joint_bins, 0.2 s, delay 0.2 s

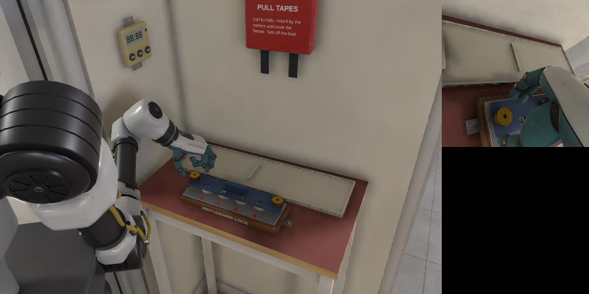R joints 20 -3 89 -38 -96 67, 478 -315 948, 0 0 -100, 26 -96 0, 50, tips 15 14 124, 24 79 125, 6 79 125, -10 40 66, -22 39 59. Torso joints 452. Base. Camera -312 -335 1525, 84 -6 -54, -11 -99 -6

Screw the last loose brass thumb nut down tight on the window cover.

118 131 164 136 118 96 134 128 128 128 128 128 128 128 128 128 128 128 128 128 128 128 128 128 128 128
